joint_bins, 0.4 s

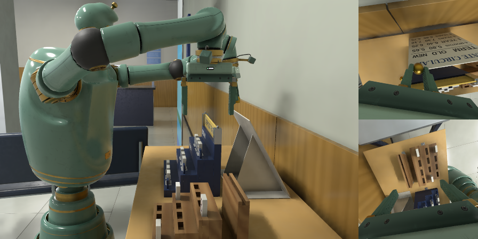R joints 124 47 -100 80 -120 126 -112, 547 -325 324, 0 0 -100, -98 -18 0, 108. L joints 104 19 -70 64 122 -126 76, 639 142 310, 20 -4 -98, -20 -98 0, 24. Torso joints 281. Base. Camera 580 -1152 441, -13 98 -17, 99 13 1

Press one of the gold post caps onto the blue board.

128 128 128 128 128 128 128 251 126 96 129 130 127 133 108 0 128 128 128 128
